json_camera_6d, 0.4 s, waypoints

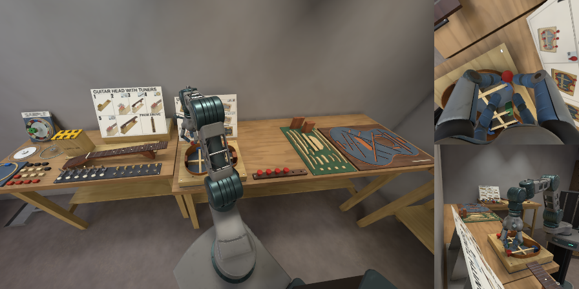R -142 -37 875, 0 72 69, 91 -29 30, 42, tips 0 -31 157, 30 0 158, 0 31 158, -30 0 157. Base. Head -37 43. Camera 693, 0 -73 -68
{"arm": {"position": [-0.142, -0.037, 0.875], "rotation": [-0.414, -0.631, 0.656, 0.910, -0.287, 0.298], "gripper": 0.042, "thumb": [0.000, -0.031, 0.157], "index": [0.030, 0.000, 0.158], "middle": [0.000, 0.031, 0.158], "ring": [-0.030, 0.000, 0.157]}, "base": [0.000, 0.000, 0.000], "head": [-0.650, 0.752]}

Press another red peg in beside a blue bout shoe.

{"arm": {"position": [-0.012, 0.009, 0.822], "rotation": [-0.057, -0.692, 0.720, 0.998, -0.039, 0.041], "gripper": 0.042, "thumb": [0.000, -0.031, 0.157], "index": [0.031, 0.000, 0.157], "middle": [0.000, 0.031, 0.157], "ring": [-0.031, 0.000, 0.157]}, "base": [0.000, 0.000, 0.000], "head": [-0.650, 0.752]}
